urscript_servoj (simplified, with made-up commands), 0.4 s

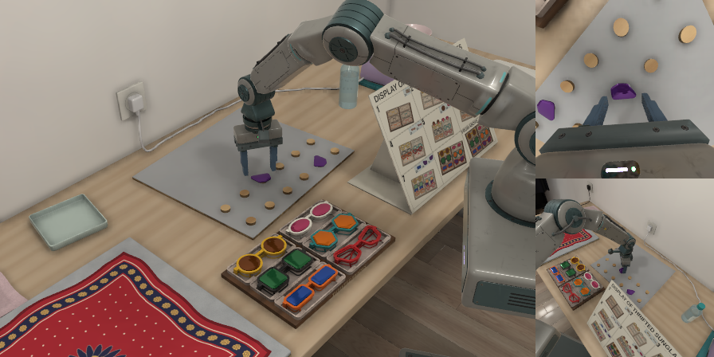R joints 8 67 -21 71 27 46 24, 654 -209 824, 0 0 -100, 86 50 0, 60. Torso joints 601. Base. Camera 284 1004 1719, 22 -78 -59, -97 -26 -2
servoj([0.1397, 1.1763, -0.3599, 1.2364, 0.4698, 0.8115, 0.4215])
rq_move(115)
set_torso([0.601])
set_base([0.000, 0.000, 0.0000])

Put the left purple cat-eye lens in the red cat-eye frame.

servoj([0.1446, 1.2024, -0.3502, 1.2292, 0.4721, 0.7908, 0.4121])
